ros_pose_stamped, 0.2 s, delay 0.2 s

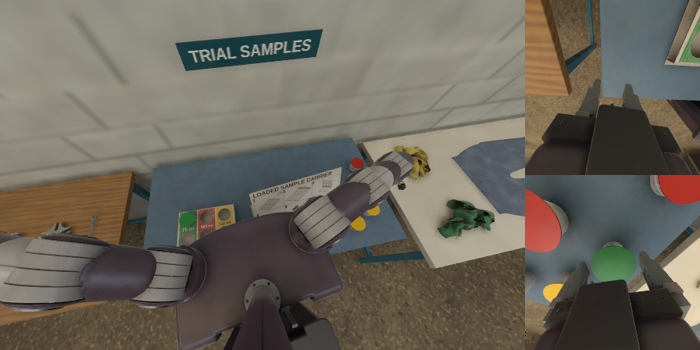R 212 -700 53, 1 0 -100, 60 -80 1, 94. L 184 486 126, 0 0 -100, -26 -97 0, 42. Base. Camera 3 -21 922, 46 -14 -88, -30 -95 0
right_pose: {position: {x: 0.2119, y: -0.6997, z: 0.0533}, orientation: {x: 0.948, y: 0.317, z: 0.003, w: 0.002}}
right_gripper: {position: 0.0939}
left_pose: {position: {x: 0.1845, y: 0.4863, z: 0.1265}, orientation: {x: 0.991, y: -0.131, z: 0.000, w: 0.001}}
left_gripper: {position: 0.0421}
base: {forward: 0.0000, left: 0.0000, turn_left: 0.000}

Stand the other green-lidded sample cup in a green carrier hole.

right_pose: {position: {x: 0.2125, y: -0.6998, z: 0.0529}, orientation: {x: 0.948, y: 0.317, z: 0.003, w: 0.003}}
right_gripper: {position: 0.0699}
left_pose: {position: {x: 0.1844, y: 0.4862, z: 0.1264}, orientation: {x: 0.991, y: -0.131, z: 0.000, w: 0.001}}
